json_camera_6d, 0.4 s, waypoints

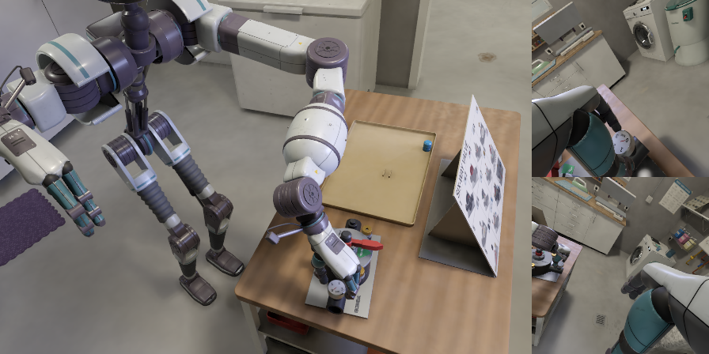R -346 47 733, 12 71 69, 76 38 -52, 119, tips 21 -14 152, 30 130 154, 6 130 155. L 168 261 988, 10 72 69, -78 -38 51, 30, tips 21 -23 153, 22 -93 155, 9 -54 92. Base. Camera 1795, -12 -71 -69
{"right": {"position": [-0.346, 0.047, 0.733], "rotation": [0.638, -0.590, 0.495, 0.761, 0.384, -0.523], "gripper": 0.119, "thumb": [0.021, -0.014, 0.152], "index": [0.030, 0.130, 0.154], "middle": [0.006, 0.130, 0.155]}, "left": {"position": [0.168, 0.261, 0.988], "rotation": [-0.623, 0.587, -0.517, -0.775, -0.377, 0.506], "gripper": 0.030, "thumb": [0.021, -0.023, 0.153], "index": [0.022, -0.093, 0.155], "middle": [0.009, -0.054, 0.092]}, "base": [0.000, 0.000, 0.000]}

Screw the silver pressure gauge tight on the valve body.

{"right": {"position": [-0.346, 0.048, 0.733], "rotation": [0.638, -0.591, 0.495, 0.761, 0.383, -0.524], "gripper": 0.119, "thumb": [0.021, -0.014, 0.152], "index": [0.030, 0.130, 0.154], "middle": [0.006, 0.130, 0.155]}, "left": {"position": [0.168, 0.262, 0.987], "rotation": [0.177, 0.674, -0.718, -0.977, 0.206, -0.048], "gripper": 0.030, "thumb": [0.022, -0.023, 0.153], "index": [0.021, -0.093, 0.155], "middle": [0.009, -0.055, 0.092]}, "base": [0.000, 0.000, 0.000]}
